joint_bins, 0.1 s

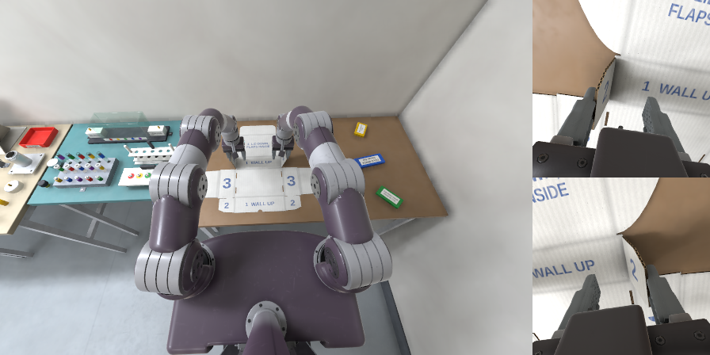R joints -10 71 10 56 3 43 7, 577 -91 60, -1 4 -100, 1 -100 -4, 57. L joints -6 65 19 53 4 43 4, 574 120 61, 0 -5 -100, 2 -100 5, 57. Torso joints 771. Base. Camera 11 -2 849, 49 -2 -87, -3 -100 0

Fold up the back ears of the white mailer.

126 129 127 127 128 129 130 134 125 129 127 127 127 129 131 135 128 128 128 128
